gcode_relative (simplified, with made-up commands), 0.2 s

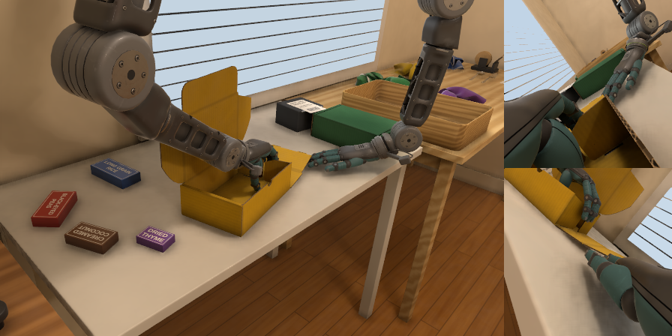R 13 -289 701, 28 19 -94, 76 55 34, 29, tips 56 104 74, 26 143 97, 4 153 102, -17 145 98. L 104 -64 775, 6 -42 -91, -15 89 -42, 70, tips 15 -8 125, 21 -93 125, 4 -93 125, -13 -94 122. Base. Camera -450 680 1271, 56 -69 -46, -77 -64 4

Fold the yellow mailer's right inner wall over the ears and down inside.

T1 G91 G1 X0.1 Y0.8 Z-0.3
T2 G91 G1 X-0.7 Y0.6 Z-0.7 A0.0 B0.0 C0.0 S88.2
T2 M100 (thumb) -0.1 3.4 -1.1
